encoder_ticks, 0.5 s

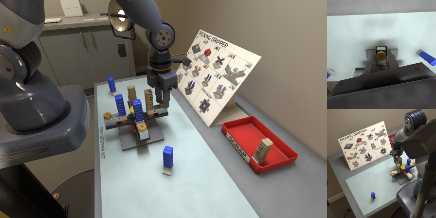R joints 2 37 107 0 36 162, 432 -10 126, 0 0 -100, 27 -96 0, 33. Torso joints 538. Base. Camera 293 -478 466, 23 76 -61, 95 -31 -3
2067,2474,3261,2053,2454,3894,33,538,0,0,2048

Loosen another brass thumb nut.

2066,2474,3260,2053,2456,3924,2,538,0,0,2048
